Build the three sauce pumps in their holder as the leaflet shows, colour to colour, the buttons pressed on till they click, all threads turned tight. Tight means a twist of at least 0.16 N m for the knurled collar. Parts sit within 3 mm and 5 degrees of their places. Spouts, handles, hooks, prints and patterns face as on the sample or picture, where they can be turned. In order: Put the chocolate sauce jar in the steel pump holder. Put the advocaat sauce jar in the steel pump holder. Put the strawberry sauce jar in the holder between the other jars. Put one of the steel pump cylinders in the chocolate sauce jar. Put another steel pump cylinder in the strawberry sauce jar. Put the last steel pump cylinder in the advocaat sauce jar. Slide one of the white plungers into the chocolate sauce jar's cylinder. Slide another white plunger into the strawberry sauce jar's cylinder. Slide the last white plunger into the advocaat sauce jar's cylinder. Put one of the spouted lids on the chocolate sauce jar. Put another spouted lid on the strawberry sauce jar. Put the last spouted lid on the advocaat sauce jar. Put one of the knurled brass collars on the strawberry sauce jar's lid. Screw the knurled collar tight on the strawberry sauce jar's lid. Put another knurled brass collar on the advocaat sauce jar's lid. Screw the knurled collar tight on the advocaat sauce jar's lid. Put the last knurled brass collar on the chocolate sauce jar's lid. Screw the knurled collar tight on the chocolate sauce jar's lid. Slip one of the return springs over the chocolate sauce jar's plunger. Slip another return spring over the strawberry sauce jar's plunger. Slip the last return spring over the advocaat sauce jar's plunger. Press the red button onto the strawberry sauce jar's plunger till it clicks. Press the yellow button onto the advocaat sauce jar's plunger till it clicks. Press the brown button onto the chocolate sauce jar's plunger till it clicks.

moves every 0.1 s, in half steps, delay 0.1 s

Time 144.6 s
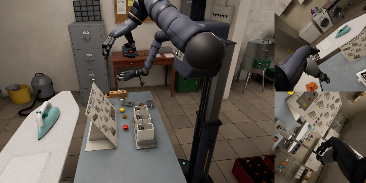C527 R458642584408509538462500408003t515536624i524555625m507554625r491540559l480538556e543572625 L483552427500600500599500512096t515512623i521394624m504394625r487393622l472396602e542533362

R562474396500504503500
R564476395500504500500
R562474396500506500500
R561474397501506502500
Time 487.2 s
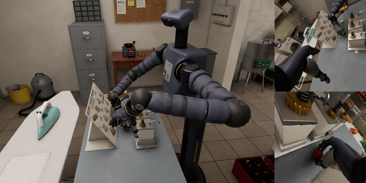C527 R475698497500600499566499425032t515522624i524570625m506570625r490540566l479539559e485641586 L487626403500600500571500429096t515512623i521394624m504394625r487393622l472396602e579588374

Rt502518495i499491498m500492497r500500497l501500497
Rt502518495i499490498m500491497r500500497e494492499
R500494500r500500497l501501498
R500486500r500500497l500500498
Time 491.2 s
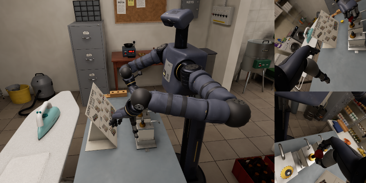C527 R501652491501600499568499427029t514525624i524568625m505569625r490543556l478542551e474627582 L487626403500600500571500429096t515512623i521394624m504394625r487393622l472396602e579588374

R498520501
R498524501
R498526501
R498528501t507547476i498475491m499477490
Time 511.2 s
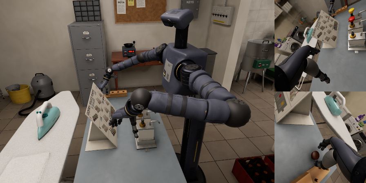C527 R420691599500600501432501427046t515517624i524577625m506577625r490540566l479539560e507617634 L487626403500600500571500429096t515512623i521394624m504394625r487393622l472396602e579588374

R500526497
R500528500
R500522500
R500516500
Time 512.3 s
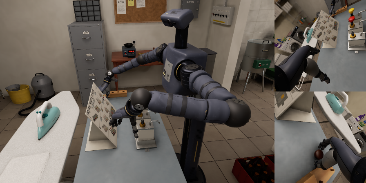C527 R420698598500600500432500427049t515515624i524578625m506579625r490540566l479539560e507621632 L487626403500600500571500429096t515512623i521394624m504394625r487393622l472396602e579588374

Rt500505500i500495500m500495500
Rt500504500i500495500m500496500
Rt500504500i500495500m500496500
Rt500504500i500495500m500496500
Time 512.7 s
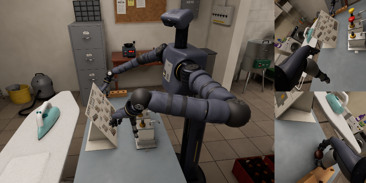C527 R420698598500600500432500427037t515521624i524572625m506573625r490540566l479539560e507621632 L487626403500600500571500429096t515512623i521394624m504394625r487393622l472396602e579588374

Rt500504500i500495500m500496500
Rt500501500i500499500m500500501
Rt500510498i499496499m500497499r500500499l500500499
Rt501520495i499491498m500492497r500500497l501500497
Rt502526492i499487496m500488495
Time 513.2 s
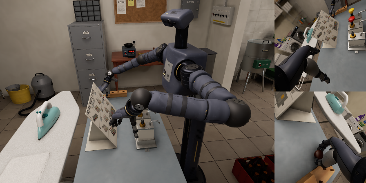C527 R420698598500600500432500427032t515522625i524569626m506570626r490540566l478539559e507621632 L487626403500600500571500429096t515512623i521394624m504394625r487393622l472396602e579588374

Rr500500497l501501497
R500496500t503525492i498486496m499487495r500500497l501500498
R500492500r500500497l500500498
R500476500m499487496r500500497l500500498e499482508
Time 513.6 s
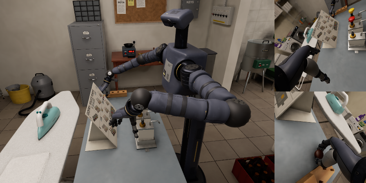C527 R420698598500600500432500427029t515525624i524567625m506569625r490540562l479540556e507621632 L487626403500600500571500429096t515512623i521394624m504394625r487393622l472396602e579588374

R503456497500498500500
R507432489498496501500t503525492r500501497l500501498
R517408476500494500500
R529396459500492500500
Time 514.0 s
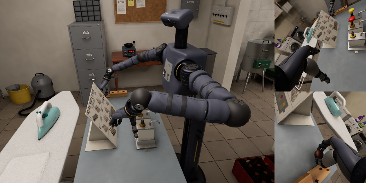C527 R421689597499600500433500426029t515525624i524568625m506569625r491540559l479540553e508616635 L487626403500600500571500429096t515512623i521394624m504394625r487393622l472396602e579588374

R542402443500492500500r499501499l500501498
R549414430500492500500
R556426419499492498500
R558436412499490498500r500502499
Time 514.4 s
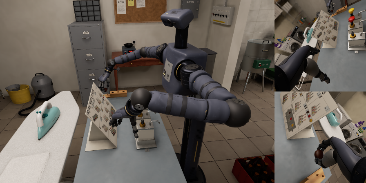C527 R429668586499600500437500422029t515525624i524568625m506569625r490541557l478541551e513606640 L487626403500600500571500429096t515512623i521394624m504394625r487393622l472396602e579588374

R558444407499490498500
R557450402499490498500
R557456398500490500500e474504487
R554458395500490500500
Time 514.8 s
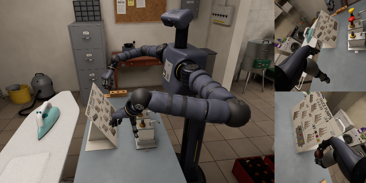C527 R442655566499600500443500418029t515525624i524568625m506569625r490543556l478541551e512604641 L487626403500600500571500429096t515512623i521394624m504394625r487393622l472396602e579588374

R551462395499490498500
R550466393499490498500
R547468390499490498500
R549472389500490500500
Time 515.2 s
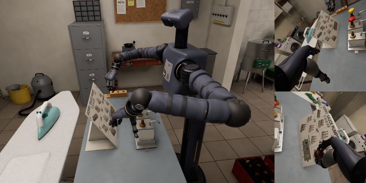C527 R453646543499600500449500414029t515525624i524568625m506569625r490543556l478541551e502609634 L487626403500600500571500429096t515512623i521394624m504394625r487393622l472396602e579588374

R552476389500490500500
R556480391499490498500
R560484393499490498500e432516406
R564488395498490501500
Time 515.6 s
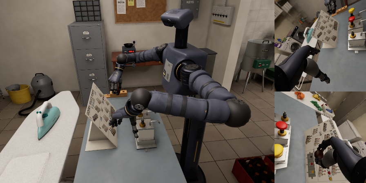C527 R464641518500600500456500410029t515525624i524568625m506569625r490543556l478541551e486616617 L487626403500600500571500429096t515512623i521394624m504394625r487393622l472396602e579588374

R567490398498490501500
R571492400500490500500
R575496401500490500500
R576498403500492500500
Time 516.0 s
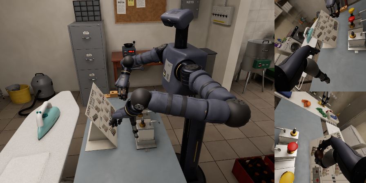C527 R479639496500600500463500407029t515525624i524568625m506569625r490543556l478541551e474618593 L487626403500600500571500429096t515512623i521394624m504394625r487393622l472396602e579588374

R579502403500492500500
R577508407500492500500
R573516413498492501500
R559524432497494500500
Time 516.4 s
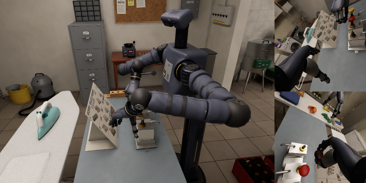C527 R495640475500600500469500405029t515525624i524568625m506569625r490543556l478541551e470620565 L487626403500600500571500429096t515512623i521394624m504394625r487393622l472396602e579588374

R537530463
R514524486
R502512499
hold
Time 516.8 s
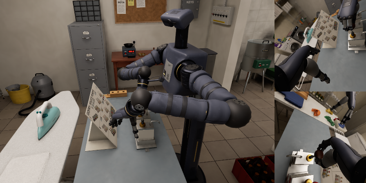C527 R504645464500600500471499404029t516525624i524568625m506569625r490543556l478541551e472624554 L487626403500600500571500429096t515512623i521394624m504394625r487393622l472396602e579588374

hold
hold
R503504500
R504510502
